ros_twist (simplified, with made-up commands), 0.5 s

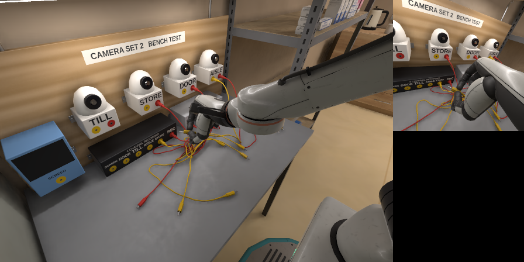R 580 89 965, 40 20 -89, 76 -61 21, 0, tips 25 52 154, 26 77 156, 9 64 88, -14 62 79, -31 59 72. Base. Camera 240 401 1344, 55 -55 -63, -71 -71 0

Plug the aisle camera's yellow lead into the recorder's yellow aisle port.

twist: {linear: {x: -0.006, y: 0.038, z: -0.055}, angular: {x: 0.01, y: 0.08, z: -0.22}}
gripper: {position: 0.000}
thumb: {thumb_x: 0.000, thumb_y: 0.000, thumb_z: 0.000}
index: {index_x: 0.000, index_y: 0.000, index_z: 0.000}
middle: {middle_x: 0.000, middle_y: 0.000, middle_z: 0.000}
ring: {ring_x: 0.000, ring_y: 0.000, ring_z: 0.000}
little: {little_x: 0.000, little_y: 0.000, little_z: 0.000}
cmd_vel: {linear: {x: 0.000, y: 0.000}, angular: {z: 0.000}}
